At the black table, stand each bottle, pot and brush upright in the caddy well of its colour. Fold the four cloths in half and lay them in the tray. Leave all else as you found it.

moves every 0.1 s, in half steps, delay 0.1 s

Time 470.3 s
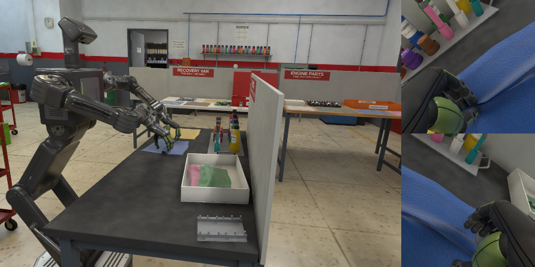C515 R452617600507599508599495484053t515513624i521581625m504581625r488582622l473584610e423565522 L460621650503600491401505516002t518459622i523442626m505442625r488448621l472446609e380541701

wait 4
R500500500
hold
hold
hold
L496498499
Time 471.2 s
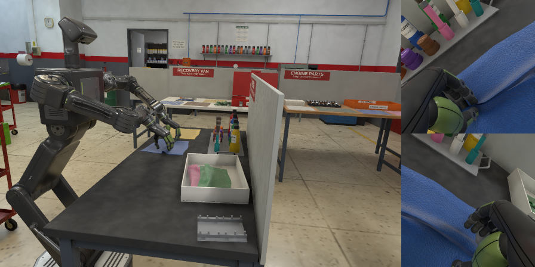C515 R452617600507599508599495484053t515513624i521581625m504581625r488582622l473584610e423565522 L460621650503600491401505516002t518459622i523442626m505442625r488448621l472446609e380541701

L496490499
L496484499m500509496
L498476499t501476489r500501500
L498474499
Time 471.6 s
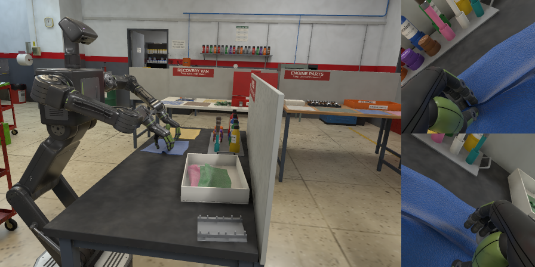C515 R452617600507599508599495484053t515513624i521581625m504581625r488582622l473584610e423565522 L460619650503600491401504516002t518459622i523442626m505442625r488448621l472446609e380540701

L495474497
L498476499t501475488i496518493r500501500l500501500
R498498499 L498480499m500510496
L498482499i497519492
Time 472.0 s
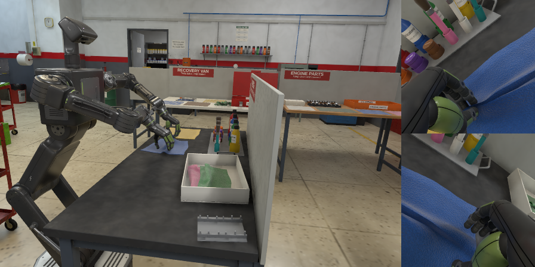C515 R452617600507599508599495484053t515513624i521581625m504581625r488582622l473584610e423565522 L460614650503600491401504516002t517459622i521442626m504442625r488448622l472447609e378537702

L498484499t502475488i500520492r500501500
hold
hold
Lr500501500l500501500
